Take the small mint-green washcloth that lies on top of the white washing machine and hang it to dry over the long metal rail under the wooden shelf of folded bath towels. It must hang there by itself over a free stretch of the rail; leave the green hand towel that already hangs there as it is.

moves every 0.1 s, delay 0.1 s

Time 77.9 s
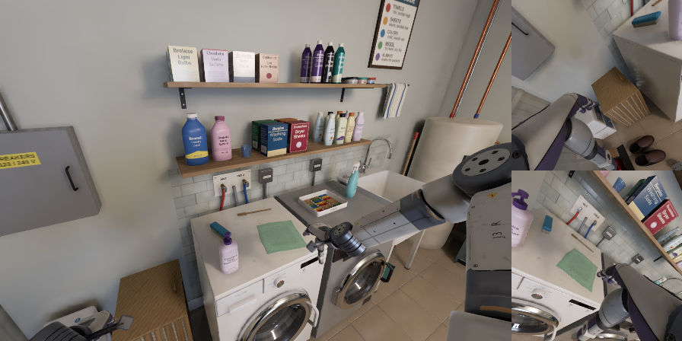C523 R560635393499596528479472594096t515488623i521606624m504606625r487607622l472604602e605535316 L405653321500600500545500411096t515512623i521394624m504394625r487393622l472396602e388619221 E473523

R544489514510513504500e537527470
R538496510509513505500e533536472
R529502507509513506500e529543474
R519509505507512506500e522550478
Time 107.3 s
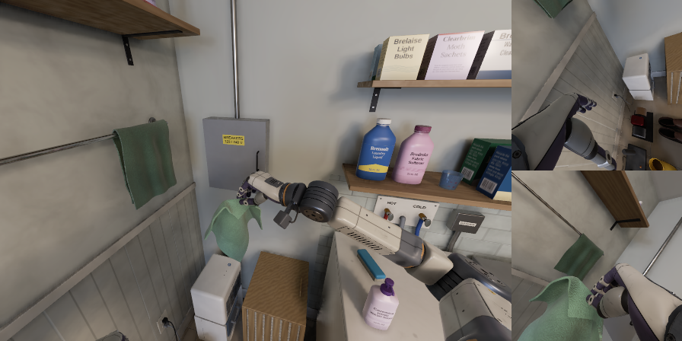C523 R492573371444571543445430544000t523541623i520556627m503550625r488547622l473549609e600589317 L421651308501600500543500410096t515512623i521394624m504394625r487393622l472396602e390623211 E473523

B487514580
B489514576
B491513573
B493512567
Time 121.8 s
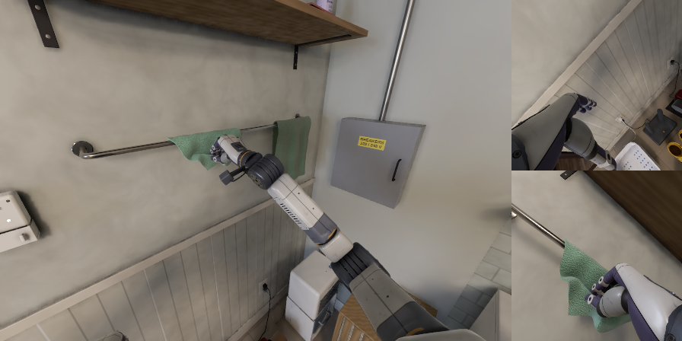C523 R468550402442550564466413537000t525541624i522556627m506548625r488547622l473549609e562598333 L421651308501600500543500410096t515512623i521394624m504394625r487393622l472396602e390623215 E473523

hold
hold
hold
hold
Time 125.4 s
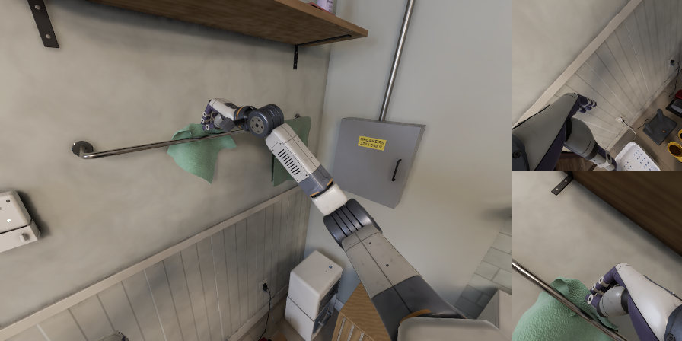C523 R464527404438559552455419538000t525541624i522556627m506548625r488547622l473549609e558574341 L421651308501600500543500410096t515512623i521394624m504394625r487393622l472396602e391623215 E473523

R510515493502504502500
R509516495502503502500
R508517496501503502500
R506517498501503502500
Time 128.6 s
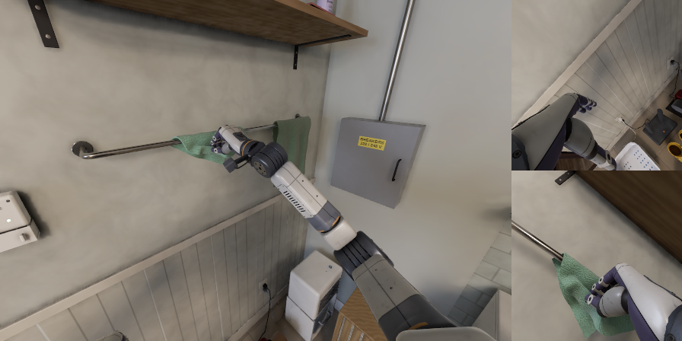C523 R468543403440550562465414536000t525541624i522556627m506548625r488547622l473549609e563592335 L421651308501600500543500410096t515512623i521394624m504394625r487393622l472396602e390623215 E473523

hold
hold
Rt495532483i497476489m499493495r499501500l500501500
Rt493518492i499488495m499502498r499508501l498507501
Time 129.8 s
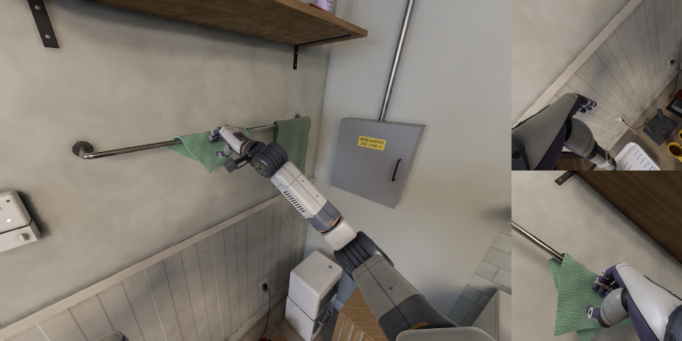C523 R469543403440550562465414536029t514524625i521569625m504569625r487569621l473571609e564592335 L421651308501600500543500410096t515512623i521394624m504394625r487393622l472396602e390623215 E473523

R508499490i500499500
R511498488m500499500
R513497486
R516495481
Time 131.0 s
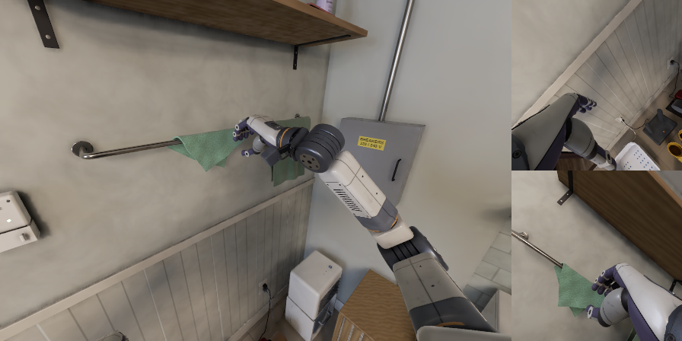C523 R492533375446561558459421545028t515525624i521568625m504568625r487569621l473571609e587583330 L421651308501600500543500410096t515512623i521394624m504394625r487393622l472396602e390623215 E473523

hold
hold
hold
hold
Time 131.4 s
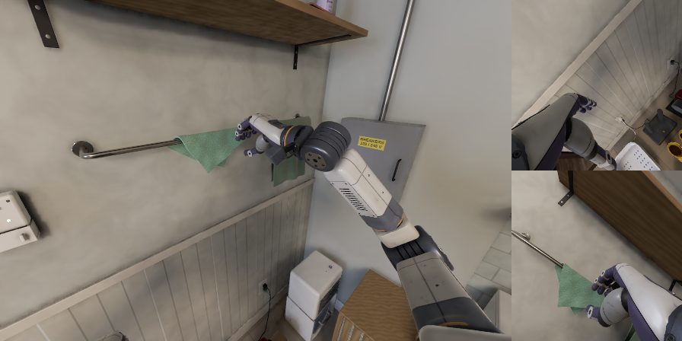C523 R493533374446561558459421545028t515525624i521568625m504568625r487569621l473571609e587582330 L421651308501600500543500410096t515512623i521394624m504394625r487393622l472396602e390623215 E473523

hold
hold
hold
hold
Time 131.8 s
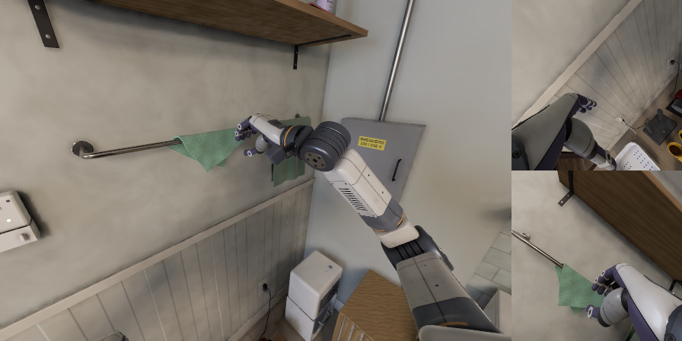C523 R493533375446561558459421545028t515525624i521568625m504568625r487569621l473571609e587583330 L421651308501600500543500410096t515512623i521394624m504394625r487393622l472396602e390623215 E473523

hold
hold
hold
hold
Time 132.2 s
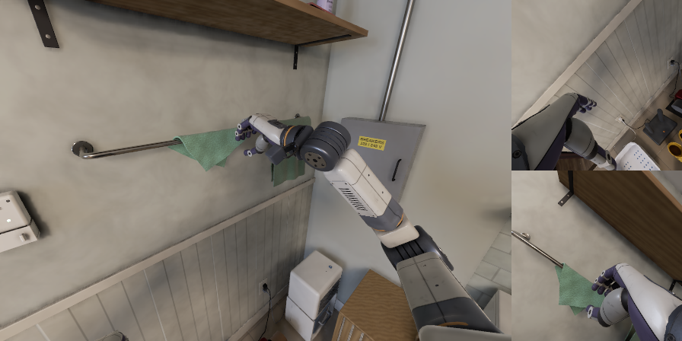C523 R493533375446561558459421545028t515525624i521568625m504568625r487569621l473571609e587583330 L421651308501600500543500410096t515512623i521394624m504394625r487393622l472396602e390623215 E473523

hold
hold
hold
hold
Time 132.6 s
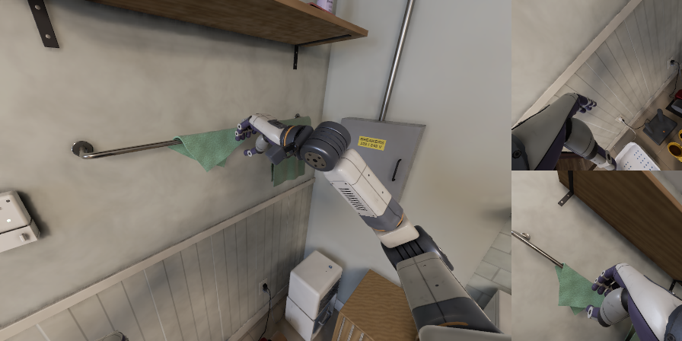C523 R493533375446561558459421545028t515525624i521568625m504568625r487569621l473571609e587583330 L421651308501600500543500410096t515512623i521394624m504394625r487393622l472396602e390623215 E473523

hold
hold
hold
hold
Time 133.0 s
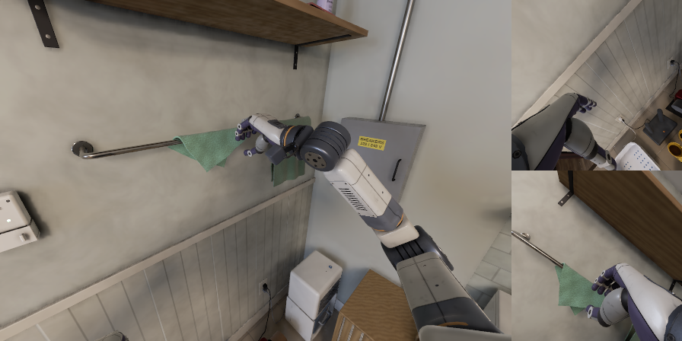C523 R493533375446561558459421545028t515525624i521568625m504568625r487569621l473571609e587583330 L421651308501600500543500410096t515512623i521394624m504394625r487393622l472396602e390623215 E473523

done
